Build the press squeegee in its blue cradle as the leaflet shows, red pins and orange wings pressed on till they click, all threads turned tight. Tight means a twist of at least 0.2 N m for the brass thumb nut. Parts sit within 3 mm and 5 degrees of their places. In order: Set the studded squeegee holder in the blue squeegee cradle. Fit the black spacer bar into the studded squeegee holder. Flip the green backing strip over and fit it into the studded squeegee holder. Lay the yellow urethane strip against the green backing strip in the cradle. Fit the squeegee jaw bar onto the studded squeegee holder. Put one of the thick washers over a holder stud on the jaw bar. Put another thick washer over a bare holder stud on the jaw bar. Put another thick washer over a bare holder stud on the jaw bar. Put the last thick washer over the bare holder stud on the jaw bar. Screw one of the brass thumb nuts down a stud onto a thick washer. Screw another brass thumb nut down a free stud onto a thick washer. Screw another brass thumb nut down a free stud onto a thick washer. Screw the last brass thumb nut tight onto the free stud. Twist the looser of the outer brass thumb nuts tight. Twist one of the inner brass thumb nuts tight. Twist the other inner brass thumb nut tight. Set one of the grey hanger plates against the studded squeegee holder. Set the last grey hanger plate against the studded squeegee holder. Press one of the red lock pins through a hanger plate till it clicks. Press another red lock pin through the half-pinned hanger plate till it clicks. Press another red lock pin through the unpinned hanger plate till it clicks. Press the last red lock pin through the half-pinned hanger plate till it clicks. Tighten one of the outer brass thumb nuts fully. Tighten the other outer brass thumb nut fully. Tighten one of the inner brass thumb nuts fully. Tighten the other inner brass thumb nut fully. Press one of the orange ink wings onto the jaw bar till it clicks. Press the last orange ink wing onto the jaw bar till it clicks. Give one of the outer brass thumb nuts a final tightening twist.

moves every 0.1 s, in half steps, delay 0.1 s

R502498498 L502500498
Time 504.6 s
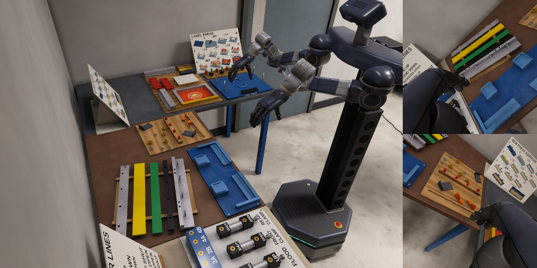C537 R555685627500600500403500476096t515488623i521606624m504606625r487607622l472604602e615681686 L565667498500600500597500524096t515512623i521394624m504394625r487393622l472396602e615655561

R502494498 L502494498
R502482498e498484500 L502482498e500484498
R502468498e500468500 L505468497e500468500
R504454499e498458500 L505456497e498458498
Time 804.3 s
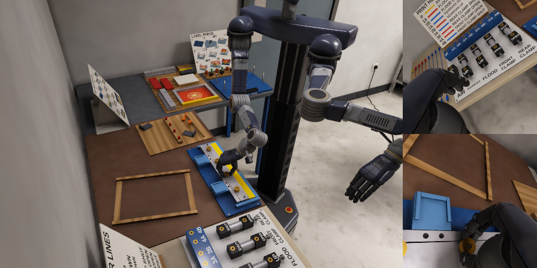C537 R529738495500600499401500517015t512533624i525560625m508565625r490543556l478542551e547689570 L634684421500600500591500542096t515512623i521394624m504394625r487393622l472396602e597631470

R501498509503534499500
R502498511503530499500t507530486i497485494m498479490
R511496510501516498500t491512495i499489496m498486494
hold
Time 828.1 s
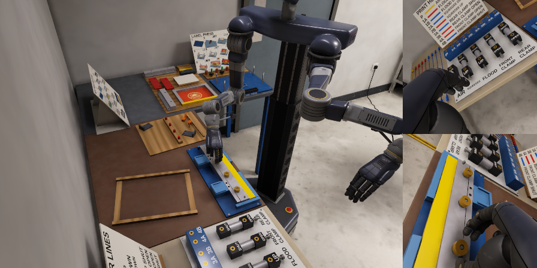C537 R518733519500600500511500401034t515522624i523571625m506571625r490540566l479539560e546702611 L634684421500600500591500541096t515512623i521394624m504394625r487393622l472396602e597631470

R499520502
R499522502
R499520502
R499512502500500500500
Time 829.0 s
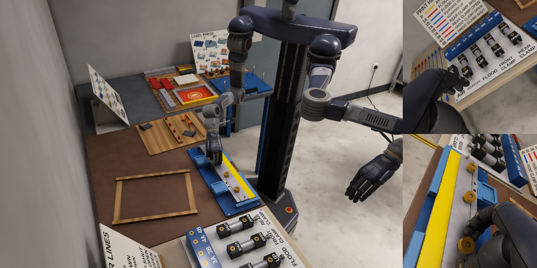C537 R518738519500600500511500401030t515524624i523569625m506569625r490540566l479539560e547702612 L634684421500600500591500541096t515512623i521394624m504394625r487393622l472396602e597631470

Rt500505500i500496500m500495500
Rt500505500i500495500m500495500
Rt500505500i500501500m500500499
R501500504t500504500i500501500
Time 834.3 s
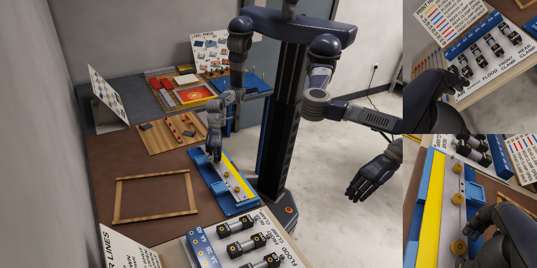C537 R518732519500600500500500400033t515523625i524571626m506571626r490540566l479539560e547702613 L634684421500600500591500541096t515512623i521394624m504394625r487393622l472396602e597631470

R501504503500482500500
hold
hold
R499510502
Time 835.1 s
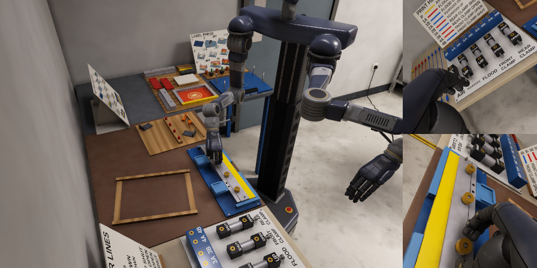C537 R518737519500600500511500401033t515523625i524571626m506571626r490540566l479539560e547702611 L634684421500600500591500542096t515512623i521394624m504394625r487393622l472396602e597631470

hold
hold
R499498502t500506500i500494500m500495500
Rt500507500m500494500
Rt500507500i500493500m500494500
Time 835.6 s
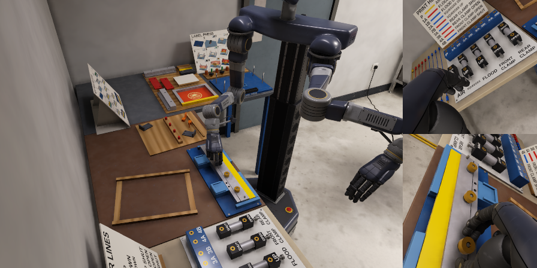C537 R518739519500600500511500401031t515523625i524570626m506570626r490540566l479539560e547702612 L634684421500600500591500541096t515512623i521394624m504394625r487393622l472396602e597631470

Rt500506500i500493500m500494500
Rt500505500i499498500m500494500
Rt500502499i499497499m500498499
Rt501515495i498491497m499493496r500500498l500500499
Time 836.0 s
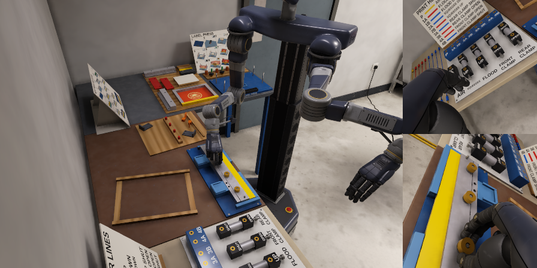C537 R518739518500600500511500401019t515530625i524565626m507563627r490540566l479539560e547702612 L634684421500600500591500541096t515512623i521394624m504394625r487393622l472396602e597631470

Rt503528488i498484494m499487493r500500497l501500497
R499498504500502500500t503526490
R499498502500514500500t503526490i497484495r500500497
R501496503499530502500m500487495r500500497l501500498
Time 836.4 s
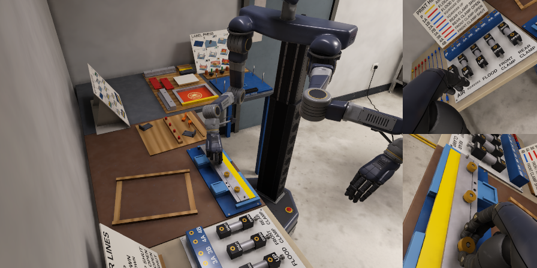C537 R518739519500600500509500400015t515533624i525563626m506562625r490540563l479539557e547702612 L634684421500600500591500541096t515512623i521394624m504394625r487393622l472396602e597631470

R501496503497536501500t503527489i497484495l500500498
R499498502498536499500t505530487i497482493m499485493r500500497l500500498
R497498503500536500500t508534484i496481492m499483491l500500498
R497498503500538500500t510535483m499481491r500501497l500501498
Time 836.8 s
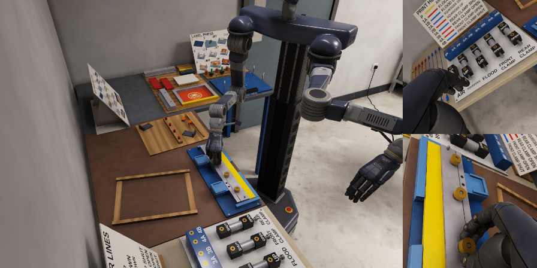C537 R519739519500600500483500402014t511533624i526561625m506563625r490540560l479539555e549702615 L634684421500600500591500541096t515512623i521394624m504394625r487393622l472396602e597631470

R497498503500538500500l500501498
R497498503500536500500t513535483i496481492m499482491r500501498l500501498
R499498504500522500500r500501498
hold
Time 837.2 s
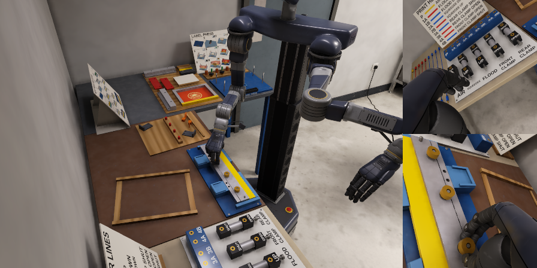C537 R518739518500600499458500409013t509533623i525561625m507563625r490541557l478541552e549702617 L634684421500600500591500541096t515512623i521394624m504394625r487393622l472396602e597631470

Rt515535483r499501499l500501499
hold
R499498504500504500500t516535483m498481491r499501499
R499498504500512500500
R501498504500518500500t517535482
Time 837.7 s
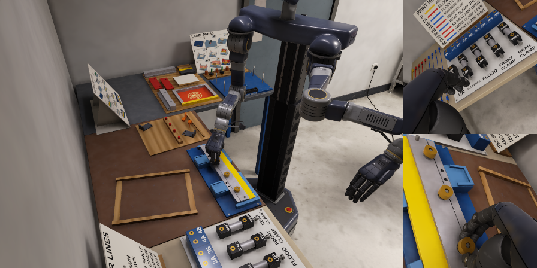C537 R518739518500600499456500410013t509533623i526561625m508563625r490542556l478542551e549702617 L634684421500600500591500541096t515512623i521394624m504394625r487393622l472396602e597631470

R501498504502520501500
R501498503502520501500t519535482i494481492
hold
hold
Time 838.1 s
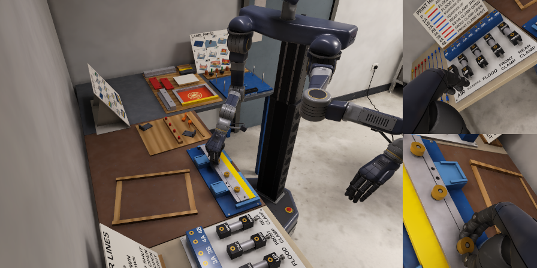C537 R518739519500600500444500417012t509534623i526561625m508561625r490543556l478542551e549702617 L634684421500600500591500541096t515512623i521394624m504394625r487393622l472396602e597631470

Rt519535482i495478491m497485492
hold
Rt516528488i495483494m499489495
R504498499498502499500t505509497i497494498m502499500
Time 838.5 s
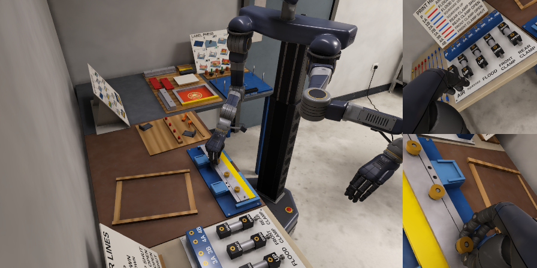C537 R518739519500600500443500418010t511534623i527562626m504556622r490543556l478542551e549702617 L634684421500600500591500541096t515512623i521394624m504394625r487393622l472396602e597631470

Rt499499500i498501500m502505502
Rt499498500i499502500m501506502
R506498500t500497500i499503500m501506501
Rt501496499i500503499m501505500
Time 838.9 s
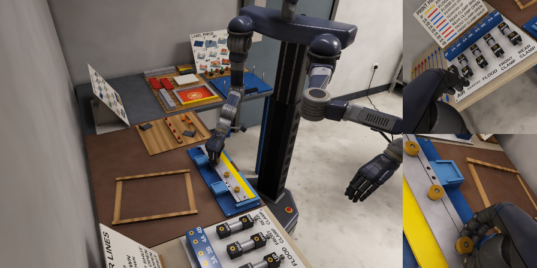C537 R518739519500600500443500418016t509532624i526565626m506560624r490543556l478542551e549702617 L634684421500600500591500541096t515512623i521394624m504394625r487393622l472396602e597631470

Rt504489500i499508499m501511500r500500503l501498502
Rt505489501i499506500m501512501r500499504l501497503
Rt504493501m500509500r500498507l500499504
Rt502499501i499500500m499501500r500499504l500499503
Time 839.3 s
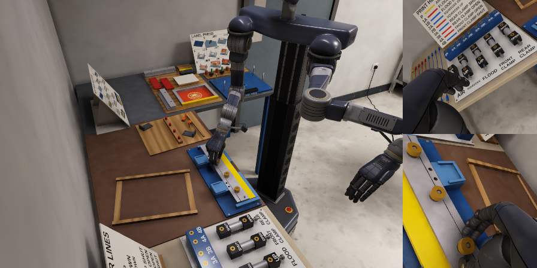C537 R519739519500600500443500418034t512522624i525572625m507571625r490542558l479540553e549702617 L634684421500600500591500542096t515512623i521394624m504394625r487393622l472396602e597631470

Rm499498500r500500504
Rr500500502l501500502
Rr500500502l501500502
Rr500500502
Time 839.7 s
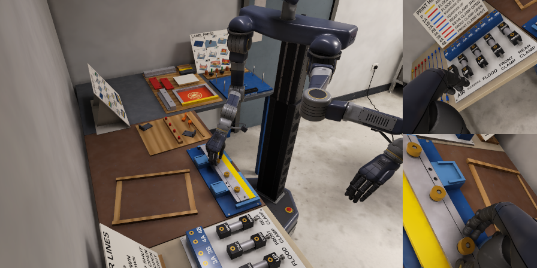C537 R518739519500600500443500418036t514521624i524572625m506573625r490541564l478539556e549702617 L634684421500600500591500541096t515512623i521394624m504394625r487393622l472396602e597631470

Rt501500500l500500502
R499498502
R499490502r500499501l500500502
R499480504
R501478504
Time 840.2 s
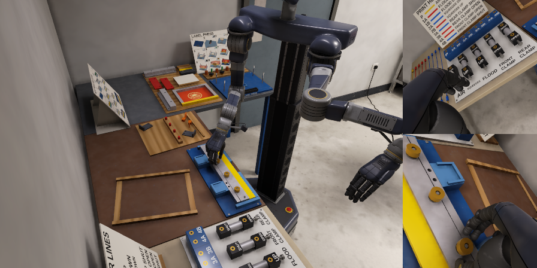C537 R518737518500600500443500418036t515521625i524572625m506572625r490541566l478539559e549702616 L634684421500600500591500541096t515512623i521394624m504394625r487393622l472396602e597631470

R501482503
R501488503
hold
hold
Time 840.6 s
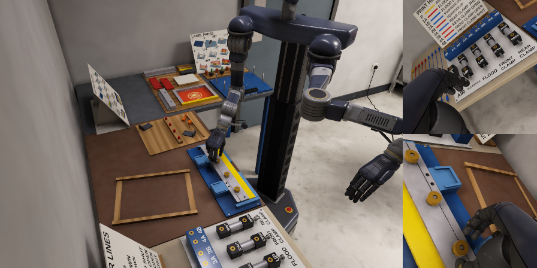C537 R518734519500600500443500418036t515521625i524572625m506572625r490540566l478539560e548702616 L634684421500600500591500541096t515512623i521394624m504394625r487393622l472396602e597631470

R499500502
hold
Rt500497500i499505501m499496498
Rt499486501i497516502m499483487
Rt500475500i495527500m499472467
Rt500471498i493527497m500477458
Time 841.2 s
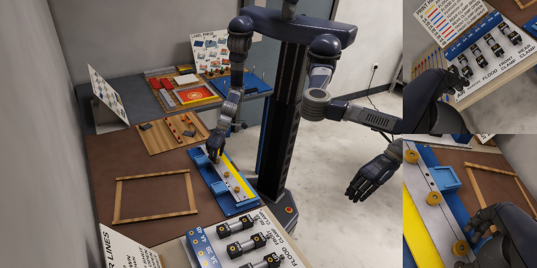C537 R518734519500600500443500418043t515514625i522583627m506561617r490540566l478539560e548702616 L634684421500600500591500541096t515512623i521394624m504394625r487393622l472396602e597631470

Rt501479497i494518496m501489465
Rt500489498m501497485
Rm501499494
Rm500500497
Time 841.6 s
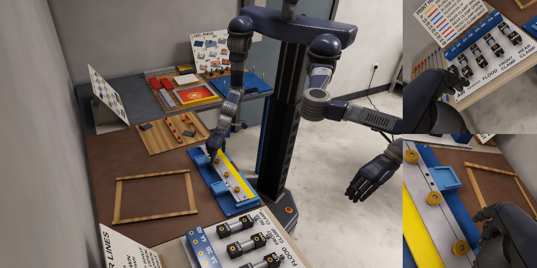C537 R518734519500600500443500418070t515489623i516605624m506543578r490540566l478539560e548702616 L634684421500600500591500541096t515512623i521394624m504394625r487393622l472396602e597631470

Rm500501497
hold
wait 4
R495494507500488500500t500511501i500486502
R492488510500476500500t500517501i500481502
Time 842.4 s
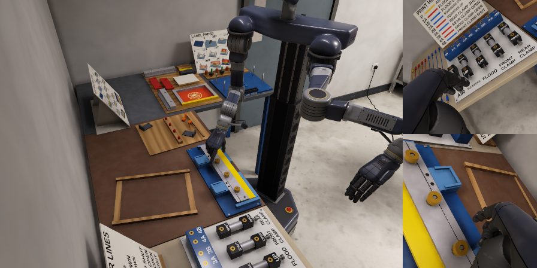C537 R518734519500600500443500418072t515488623i515606623m506543575r490540566l478539560e548702616 L634684421500600500591500541096t515512623i521394624m504394625r487393622l472396602e597631470

R489486513500464500500t500515501i500483501
R488490517500454500500t500513500i500489500
R483492519500448500500t500507500
R481492523500442500500t500502500i500498500
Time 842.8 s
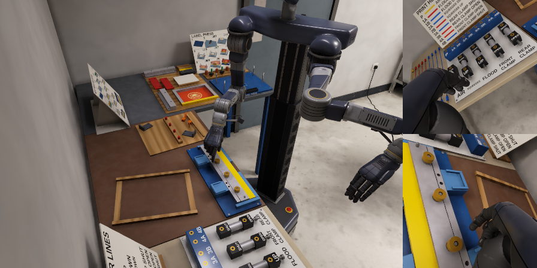C537 R516732521500600500466500406044t515505624i515586625m506543575r490540566l478539560e549702616 L634684421500600500591500541096t515512623i521394624m504394625r487393622l472396602e597631470

R481494523500438500500t501513499i501487499m500500498r500500499l501500499
R482494521498438499500t500502500i500499500m500500499r501500500l501500500
R481494523498440499500t501512499i501490499m500500499r500500499l501500499
R481494525500440500500t499496500i499506500m500500501r500500501l500500501
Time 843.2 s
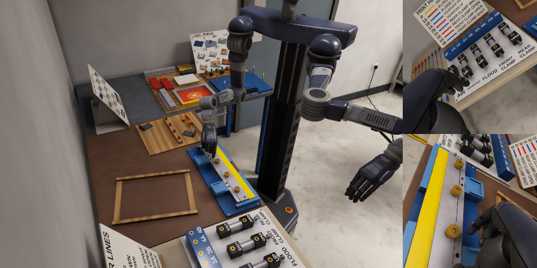C537 R512731525500600500510500401030t515515624i516576625m506543573r490540566l479539559e547702612 L634684421500600500591500541096t515512623i521394624m504394625r487393622l472396602e597631470

R481496525500438500500t500496500
R482496526500438500500
R482496526500440500500
R482496527500440500500
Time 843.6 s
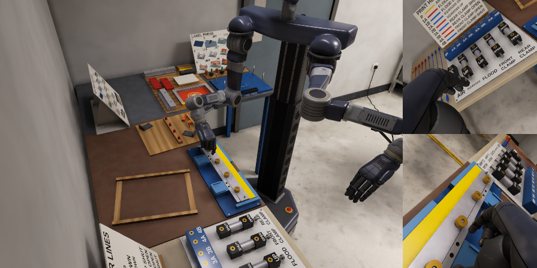C537 R508730530500600500554499416035t515512624i515581625m506543574r490540566l479539560e540701604 L634684421500600500591500541096t515512623i521394624m504394625r487393622l472396602e597631470

R482498527500440500500
R482498527499442502500
R484498526499448502500
R487498525500454500500
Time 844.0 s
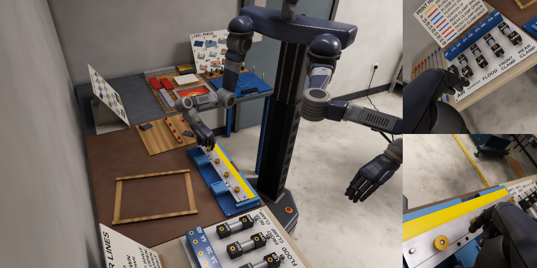C537 R504729536500600499585500448036t515511624i515582625m506543574r490540567l479539560e530699598 L634684421500600500591500541096t515512623i521394624m504394625r487393622l472396602e597631470

R487496523500456500500e447484505
R488496521500458500500e429480526
R487500525502460501500e427476531
R486500527500458500500e428470529
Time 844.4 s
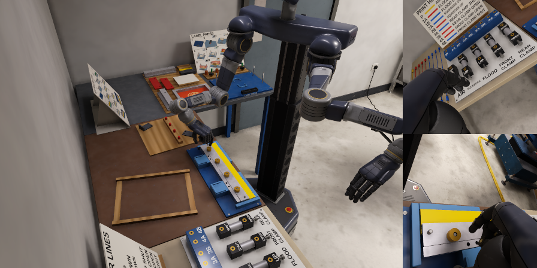C537 R501729540500600499598500480036t515511624i515582625m506543574r490540567l479539560e520695599 L634684421500600500591500542096t515512623i521394624m504394625r487393622l472396602e597631470

R485500531500450500500e422460529
R485500537500442500500e418450526
R485500543500440500500e424446524
R483500547500440500500e434446519
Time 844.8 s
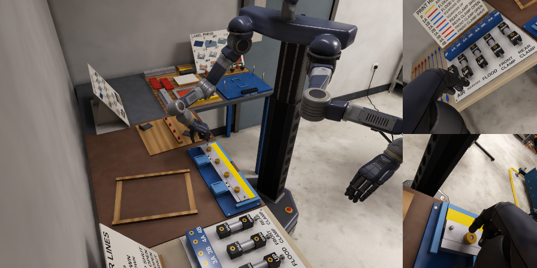C537 R498729546500600499598500518036t515511624i515582625m506543574r490540567l479539560e503687606 L634684421500600500591500541096t515512623i521394624m504394625r487393622l472396602e597631470

R483500549501440498500e443446516
R484500552501440498500e452450517
R484502558500440500500e458452523
R483504566500440500500e459444532
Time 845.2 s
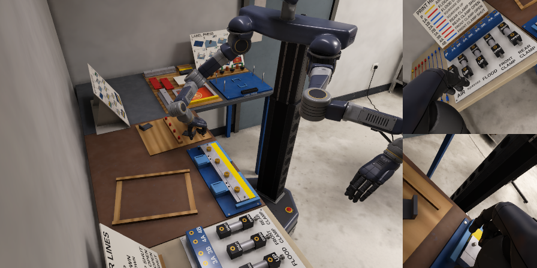C537 R494729557500600499580500560036t515511624i515582625m506543574r490540567l479539560e491676611 L634684421500600500591500541096t515512623i521394624m504394625r487393622l472396602e597631470

R482506581500440500500e457432542
R484510592500446500500e461426550
R489516591502460501500e468426548
R493522578502474501500e477438534
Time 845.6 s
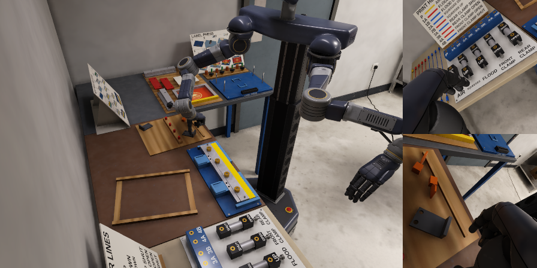C537 R490731574500600499547501588036t515511624i515582625m506543574r490540567l479539560e482662621 L634684421500600500591500541096t515512623i521394624m504394625r487393622l472396602e597631470

R498530546e490474516
R500530517501496498500
R501518504
R502504501500500500500
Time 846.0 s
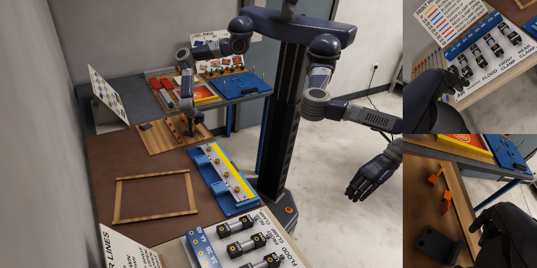C537 R488737585500600500536500593036t515511624i515582625m506543574r490540567l479539560e479655626 L634684422500600500591500542096t515512623i521394624m504394625r487393622l472396602e597631470

hold
hold
hold
hold
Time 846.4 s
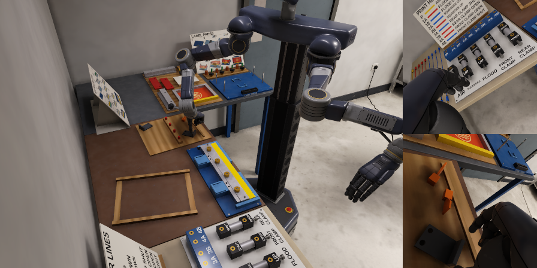C537 R489737585500600500536500593036t515511624i515582625m506543574r490540567l479539560e479655626 L634684422500600500591500541096t515512623i521394624m504394625r487393622l472396602e597631470

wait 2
R501512498500502500500
R501524496
R501526498
R500524500
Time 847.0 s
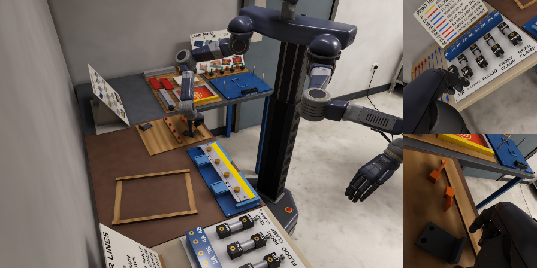C537 R489740584500600500537500593036t515511624i515582625m506543574r490540567l479539560e480657625 L634684422500600500591500541096t515512623i521394624m504394625r487393622l472396602e597631470

R502522501
R502518501
R501510503
hold
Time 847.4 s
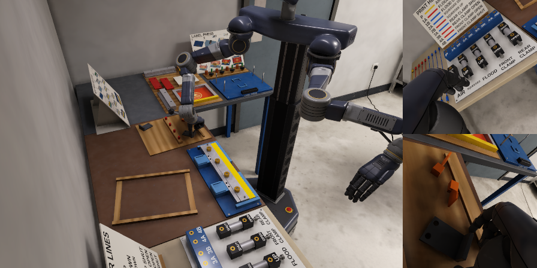C537 R489745583500600500537500593036t515511624i515582625m506543574r490540567l479539560e481659624 L634684421500600500591500541096t515512623i521394624m504394625r487393622l472396602e597631470

hold
Rt500506500i500496500
Ri500495500
Rt500506500i500495500
Rt500504500i500495500
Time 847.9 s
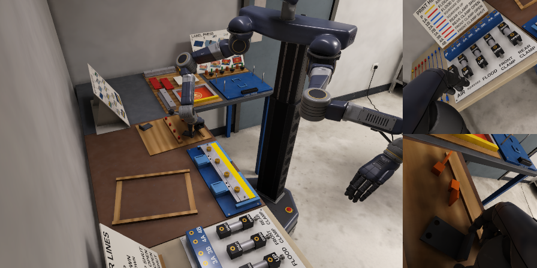C537 R489745584500600500537500593031t515515624i515579625m506543574r490540567l479539560e481660624 L634684421500600500591500541096t515512623i521394624m504394625r487393622l472396602e597631470

Rt500503500i500496500
Rt500503500i500496500
Rt500499500i500500501
Rt500510499i501491499m500500499r500500498l500500498
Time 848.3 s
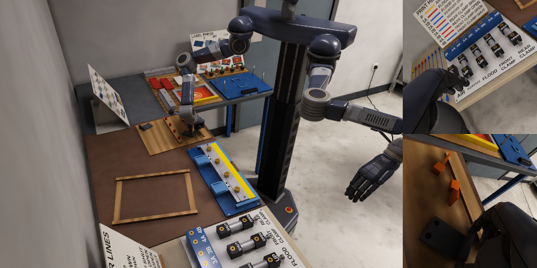C537 R489745584500600500537500593026t515518624i515576626m506543574r490540567l479539560e481660624 L634684421500600500591500541096t515512623i521394624m504394625r487393622l472396602e597631470

Rt501520496i502480496m500500497r500500497l501500497
Rt502528493i504472492
Rm500500497r500500497l501501497
Rt503529492i504471491m500500497r500500497
Rm500500497r500500497l501500498
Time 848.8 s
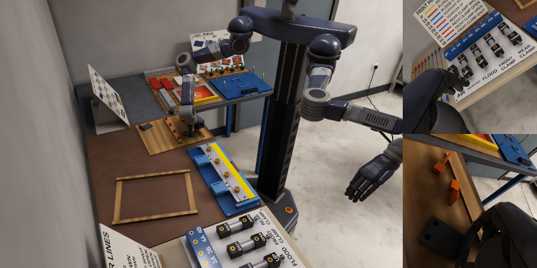C537 R489745584500600500537500593023t515520624i516573625m506544571r490540563l479539556e481660624 L634684421500600500591500541096t515512623i521394624m504394625r487393622l472396602e597631470

Rm500500497r500500497l500500498
Rm500500497l500500498
R502496501m500500497r500501497l500500498
R502482501500502500500m500500497l500501498
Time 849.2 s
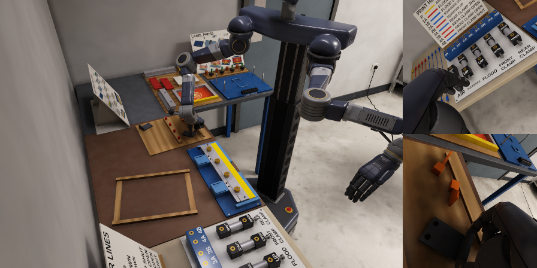C537 R489745584500600500537500593023t515520624i516573625m506544567r490540560l479540554e481659624 L634684421500600500591500541096t515512623i521394624m504394625r487393622l472396602e597631470

R501466496500506500500
R505464485500520500500t503529491m500501498r500501498
R508468473500536500500
R510472459500548500500l500501499e501506485
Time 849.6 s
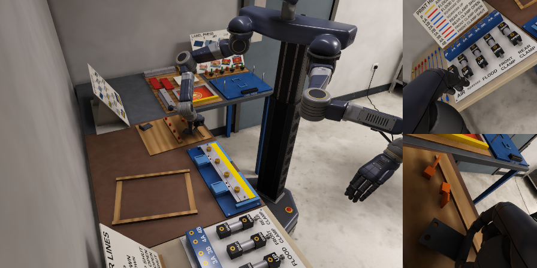C537 R489739581500600500547500588023t515521624i516573625m506544564r490541557l479541552e480658624 L634684422500600500591500541096t515512623i521394624m504394625r487393622l472396602e597631470

R513476452500556500500m500501499r499501499e502510482
R515480446500560500500
R516482444500562500500
R516482444500562500500
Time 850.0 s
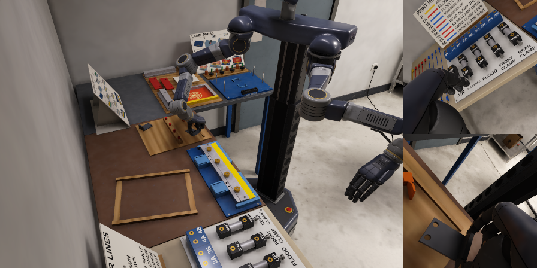C537 R492734570500600500579500561023t515521624i516573625m506545563r490542556l478542551e481661622 L634684421500600500591500541096t515512623i521394624m504394625r487393622l472396602e597631470

R516484442500562500500e507516492
R515486440499562502500e507514492
R517486436499560502500e509516493
R520486433498560499500e509516493
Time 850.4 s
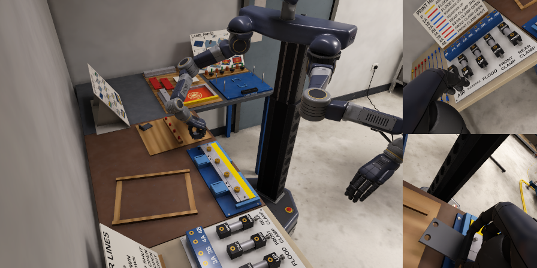C537 R495731556500600501598500518023t515521624i516573625m506545563r490542556l478542551e483665620 L634684421500600500591500541096t515512623i521394624m504394625r487393622l472396602e597631470

R519486430498562499500
R520488426500562500500
R522488421500562500500
R522488414497562501500
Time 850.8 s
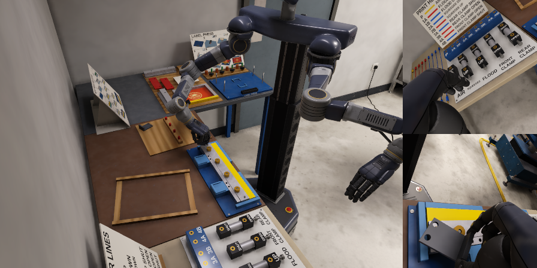C537 R499728539501600501596500471023t515521624i516573625m506545563r490542556l478542551e485669618 L634684421500600500591500541096t515512623i521394624m504394625r487393622l472396602e597631470

R524488409497562501500t504529491r500501499e504510470
R526490399499560502500e501502456
R528492391499558502500e501500439
R531494384498554499500e503498427
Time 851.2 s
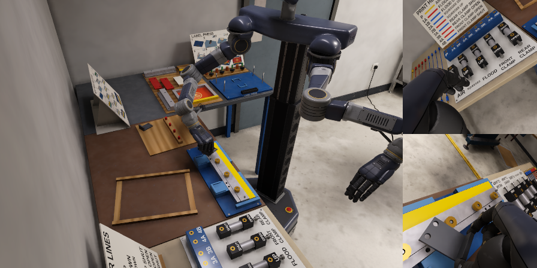C537 R505726518500600501573500431023t516521624i516573625m506545563r490543556l478542551e487671611 L634684422500600500591500542096t515512623i521394624m504394625r487393622l472396602e597631470

R530496381497548501500
R532502382499538502500
R530506385499530502500
R526516399497522501500
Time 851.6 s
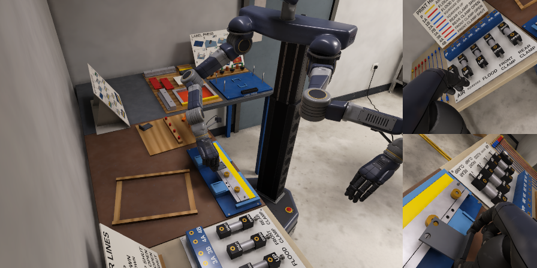C537 R511726494501600501549500413023t517521624i516573625m506545563r490543556l478542551e488670593 L634684421500600500591500541096t515512623i521394624m504394625r487393622l472396602e597631470

R521524418497512503500e533486420
R512532455499506504500
R503534486
R499524502
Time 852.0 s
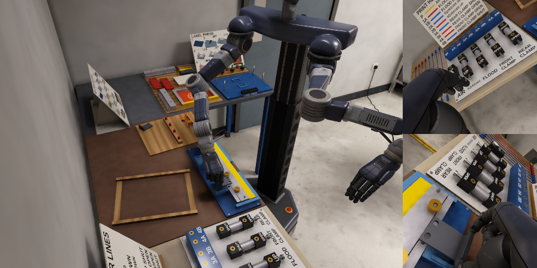C537 R515732476500600501538501407023t517521624i516573625m506545563r490543556l478542551e495668576 L634684421500600500591500542096t515512623i521394624m504394625r487393622l472396602e597631470

R499506504
hold
hold
R499500502
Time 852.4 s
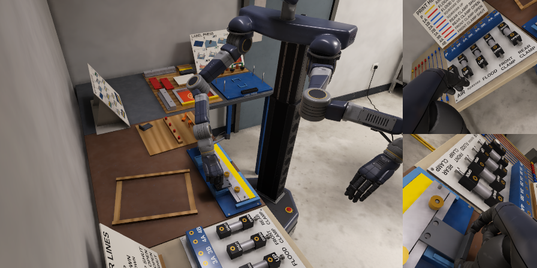C537 R515734476500600500538500407023t517521624i516573625m506545563r490543556l478542551e496669576 L634684421500600500591500541096t515512623i521394624m504394625r487393622l472396602e597631470

R497502501498496499500
R497506501498492499500
R497508501500494500500
R499508504
